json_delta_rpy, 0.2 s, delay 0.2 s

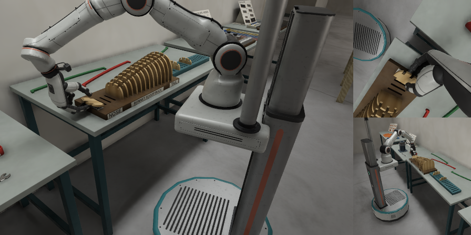R 639 97 870, -21 -84 -50, 14 48 -87, 31, tips 21 41 177, 34 92 178, 9 93 178, -14 57 94, -30 55 85. Base. Camera -56 873 1381, 27 -81 -51, -93 -35 6

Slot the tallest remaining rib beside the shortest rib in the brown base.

{"arm": {"grip": 0.14, "index": {"index_x": 0.0, "index_y": -1.6, "index_z": 0.1}, "middle": {"middle_x": 0.0, "middle_y": -1.7, "middle_z": 0.1}}}
